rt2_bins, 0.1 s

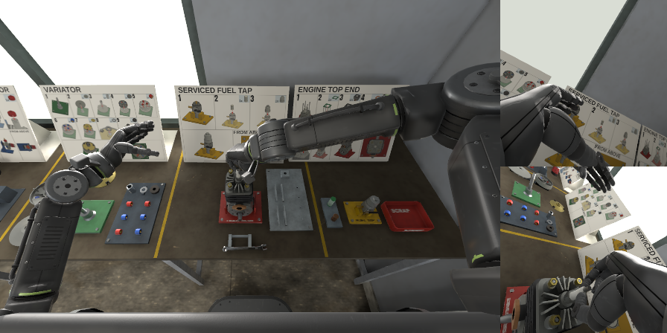R 456 32 214, 0 0 -100, 64 76 0, 0, tips 14 30 90, 15 48 92, 5 37 60, -8 34 54, -18 33 48. L 505 255 298, 38 -90 -22, -92 -35 -17, 81, tips 13 10 103, 18 -89 104, 3 -89 105, -11 -90 102, -24 -88 86. Base. Head 0 53. Camera 128 1 673, 60 0 -80, 0 -100 0

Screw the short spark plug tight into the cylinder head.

0 128 128 128 128 128 128 240 128 127 128 127 130 128 128 128 128 128 128 128 128 128 128 128 128 128 128 128 128 0 128 128 128 128 128 128 128 128 128 128 128 128 128 128 128 128 128 128 128 128
